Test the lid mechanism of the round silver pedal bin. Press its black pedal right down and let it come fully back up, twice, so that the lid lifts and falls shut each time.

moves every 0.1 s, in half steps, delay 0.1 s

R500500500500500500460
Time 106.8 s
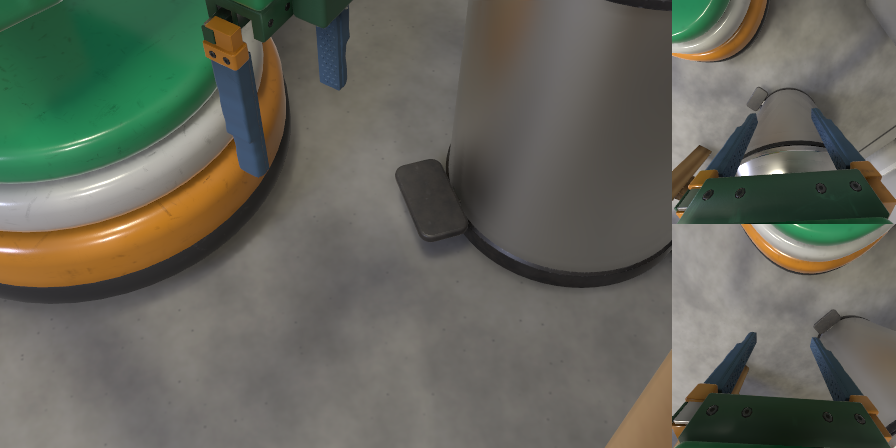C555 R496602342500600499556500583080e458548309 L529596400500600499557501582080e524543450

R504510506500496498460 L496498504
R511526513500488492460 L491496511
R517544525499478488460 L483492519
R526558533497470484460 L477490525
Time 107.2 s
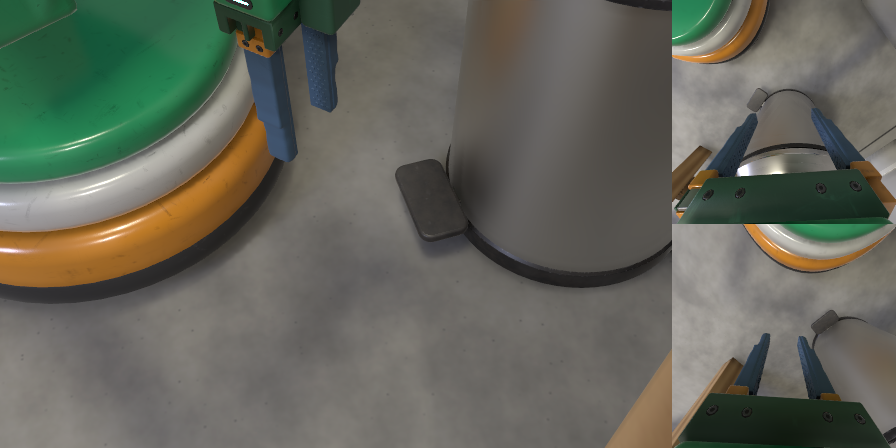C555 R498606344504600499551499586030e459549309 L528596401500600499557501582080e523543451

R530564539497468482500 L475488529
R532566540499466482500 L475488529
R532566540499466480500 L477490525
R532566542499466480500 L481492521
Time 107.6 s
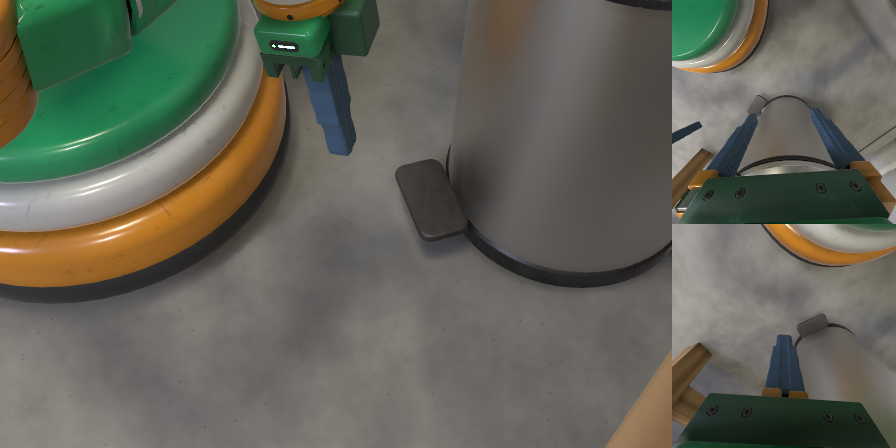C555 R504621352516599499528497596000e462557313 L523593408500600499557501582080e520543457

R532566542499466480500 L489496513
R532566540499468480500 L496498504
R532566538499468480500
R532568538499466480500e503534528
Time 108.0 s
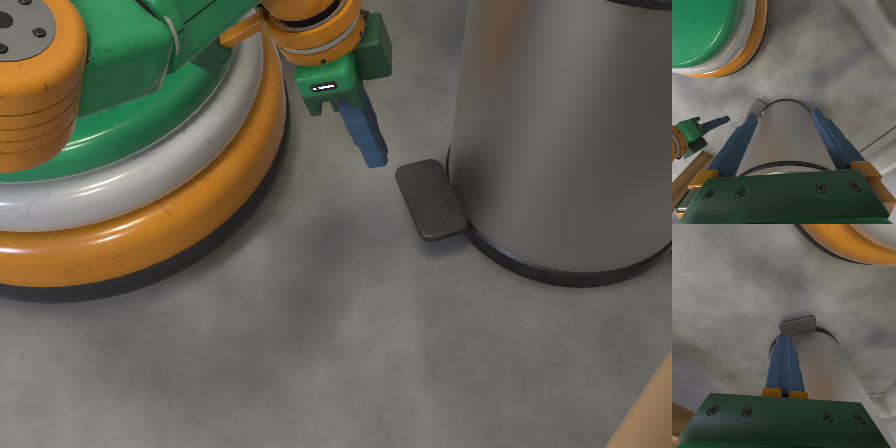C555 R510634360527596502505496600000e464566319 L521592410500600499557501582080e518543460

R530562535499468482500
R527552527499472484500
R521542519499480488500
R515530513499486490500
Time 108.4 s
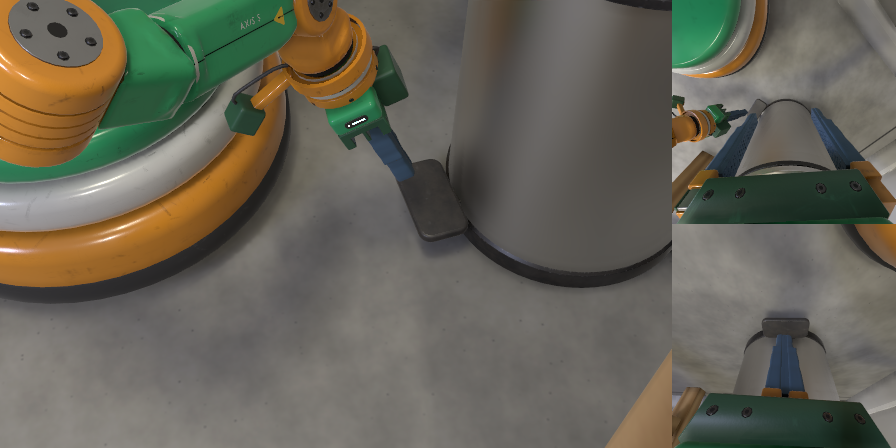C555 R517648368538592508481499598000e465573326 L521592410500600499557501582080e518543460

R508516506500492494500
hold
hold
hold
hold
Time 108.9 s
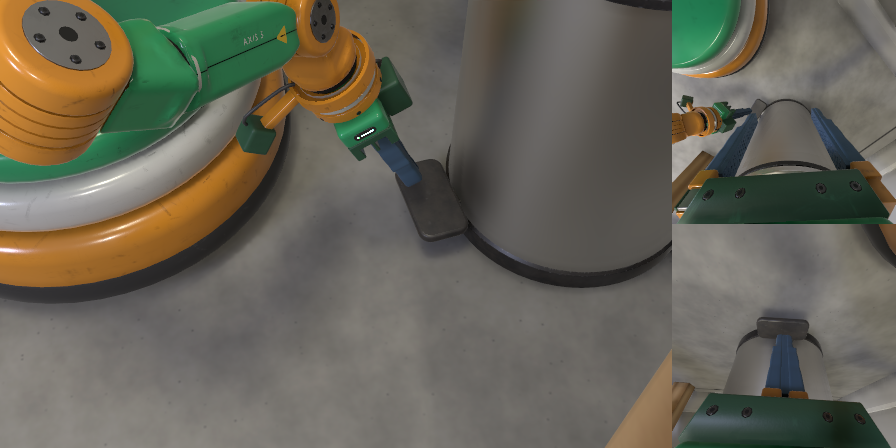C555 R519652369541591511474500597000e465576328 L521592410500600499557501582080e518543460

R510510501
R520522503
R518530503
R512534501502500498500
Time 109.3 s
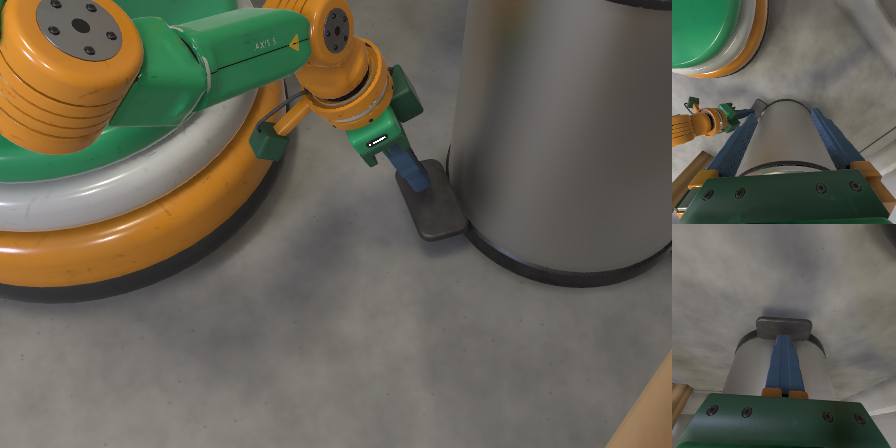C555 R522655370540591511474500597000e465577331 L521592410500600499557501582080e518543460

R508530500
R502524500
R500522502
R500526502
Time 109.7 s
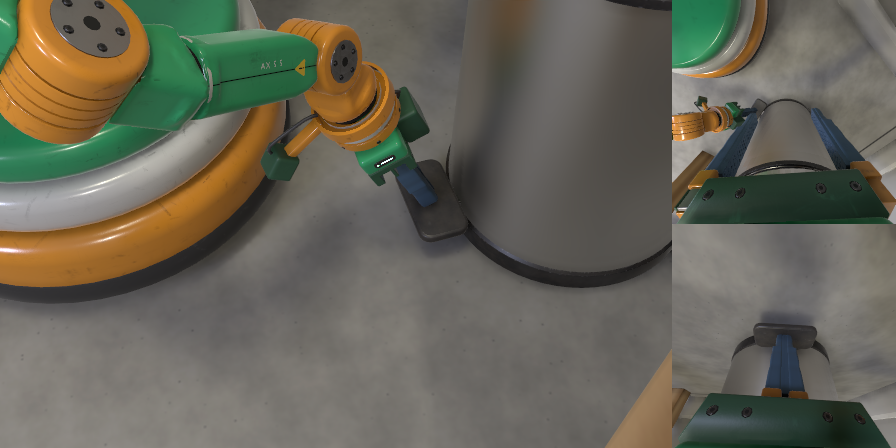C555 R523661370541590511474500597000e465580336 L520592410500600499557501582080e518543460

R500528502
R498526500
R498522502
R498518502
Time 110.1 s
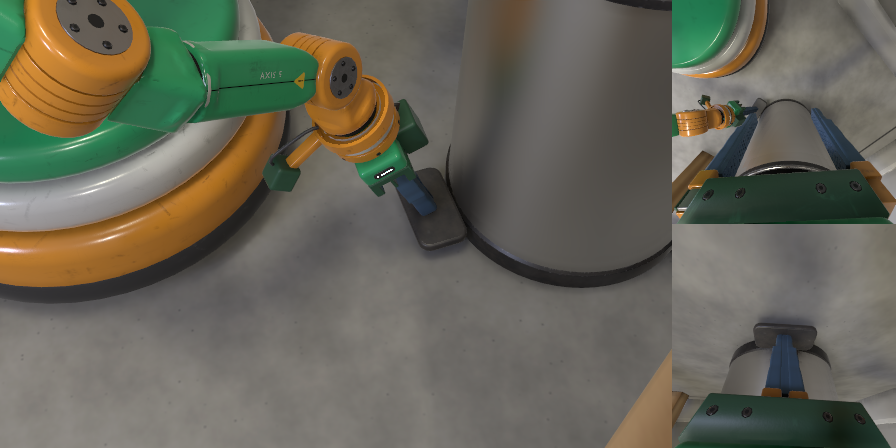C555 R523665370541590511474500597000e464582338 L521592410500600499557501582080e518543460

R498514502
R498510502
R498508502
R498508502
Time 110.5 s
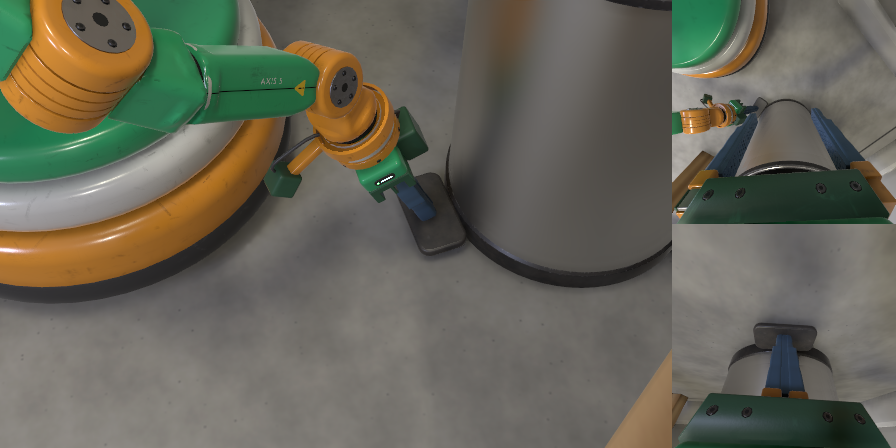C555 R523667370541590511474500597000e464583340 L521592410500600499557501582080e518544460

R498508502
R498508502
R498508502
R498510502
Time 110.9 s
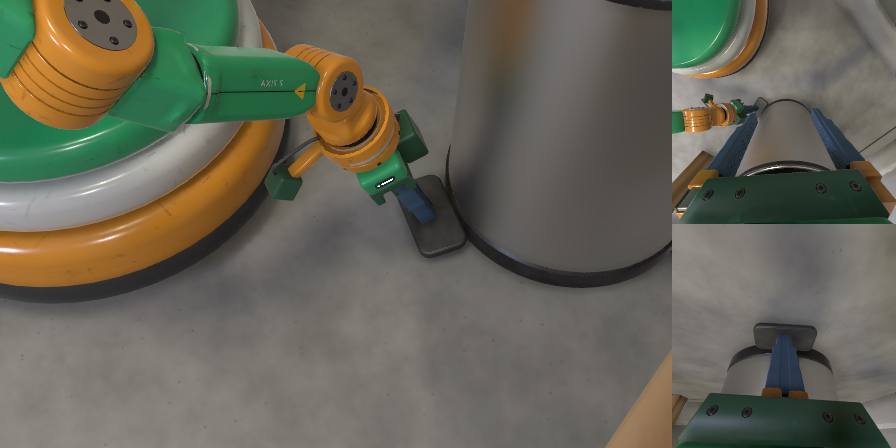C555 R523668370541590511474500597000e464583341 L521592410500600499557501582080e518543460

hold
hold
R498502502
R498494502
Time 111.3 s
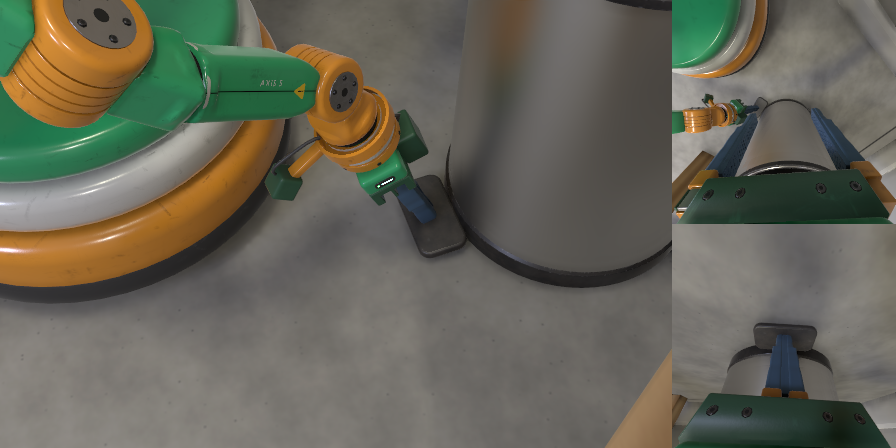C555 R523668370541590511474500597000e464583342 L521592410500600499557501582080e518543460

R498484500
R500478500 L498498500
R500480500e507484488
R500482500
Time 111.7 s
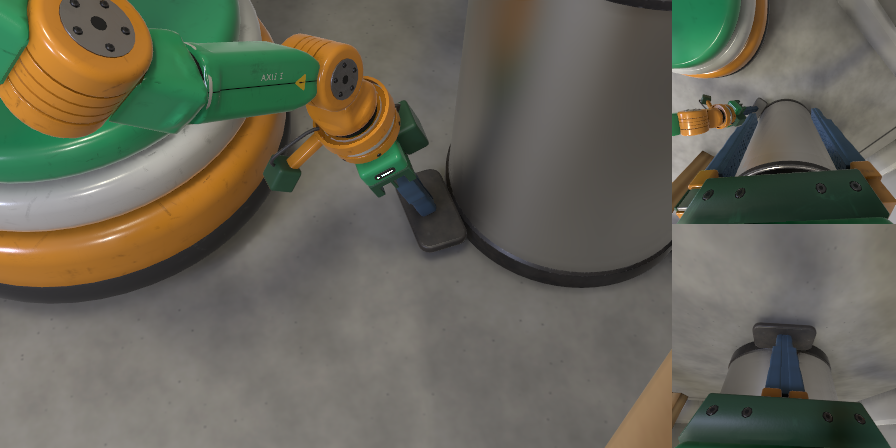C555 R523664370541590511474500597000e464582339 L521592410500600499557501582080e518543460

R498484500
R498486500
R500488500
R500490498
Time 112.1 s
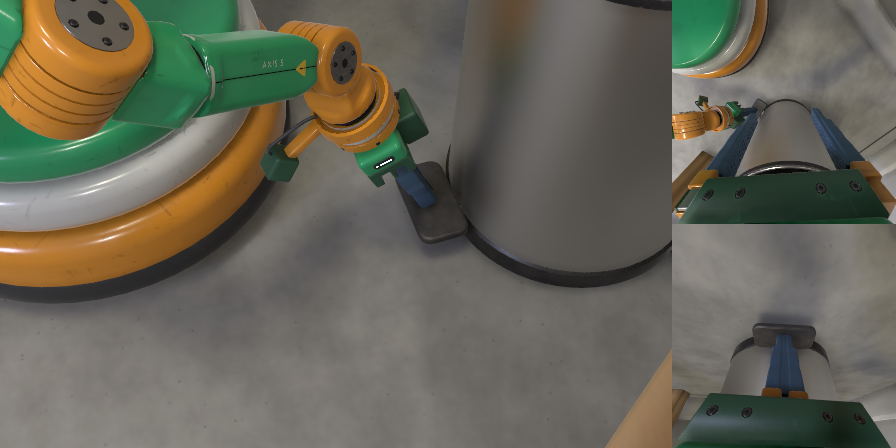C555 R523661370541590511474500597000e465579336 L521592410500600499557501582080e518543460

R500492500
R500494500
R500494500
R498494500
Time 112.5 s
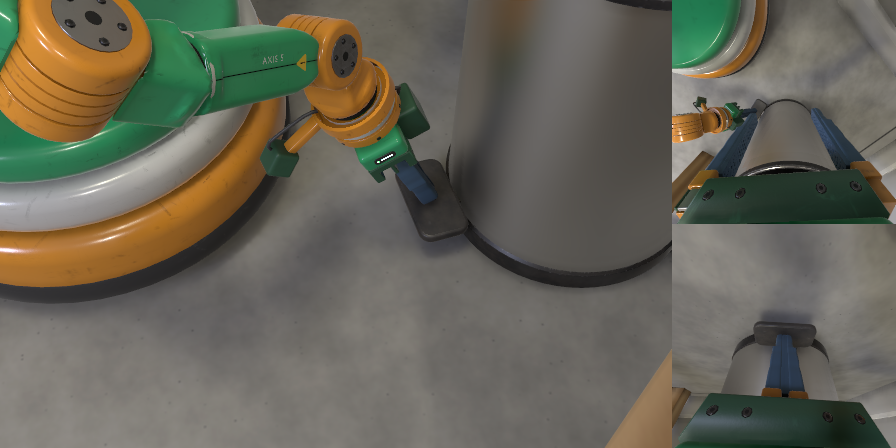C555 R523659370541590511474500597000e465579335 L521592410500600499557501582080e518543460

hold
R500498500
hold
hold
R500506500
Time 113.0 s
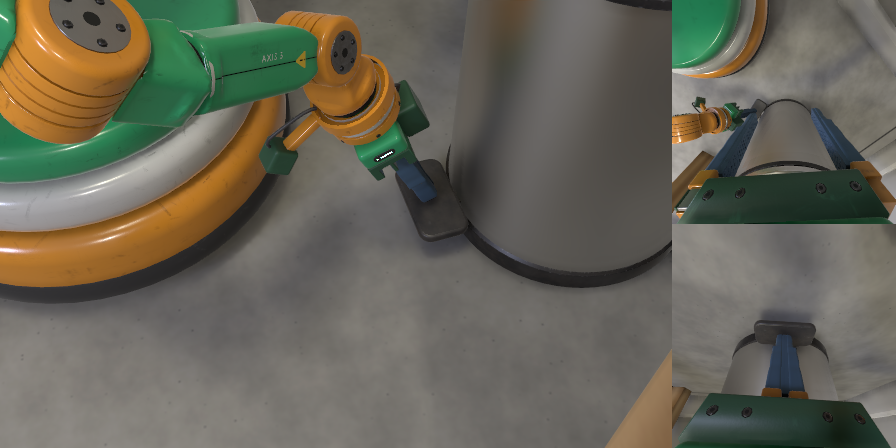C555 R523659370541590511474500597000e465578334 L521592410500600499557501582080e518543460

R500514500
R500518500
R500520500
R500526500
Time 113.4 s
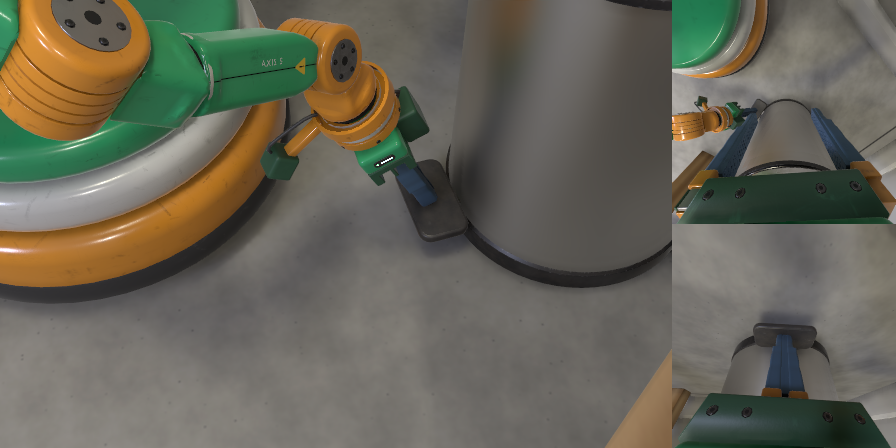C555 R523661370541590511474500597000e465579336 L520592410500600499557501582080e518543460

R500530500
R500530500
R500526500
R500522500
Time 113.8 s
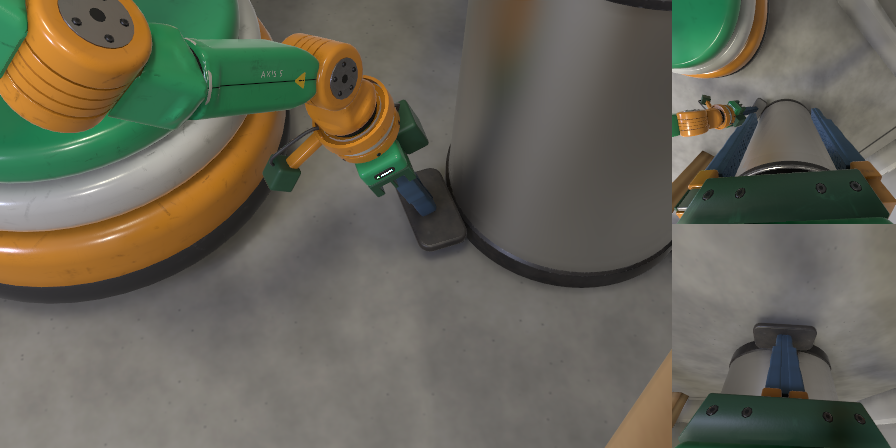C555 R523665370541590511474500597000e464581339 L520592410500600499557501582080e518543460

R500516500
R498512500
R498510500
R498508502
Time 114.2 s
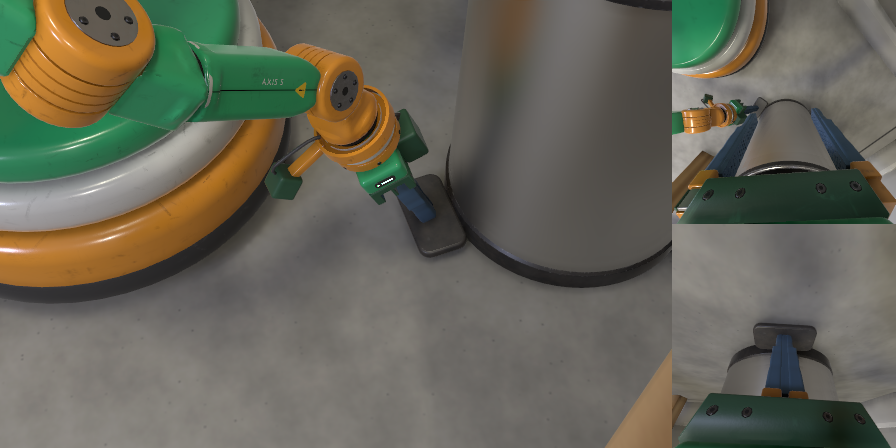C555 R523667370541590511474500597000e464583341 L521592410500600499557501582080e518543460

R498510500
R498512500
R498514500
hold
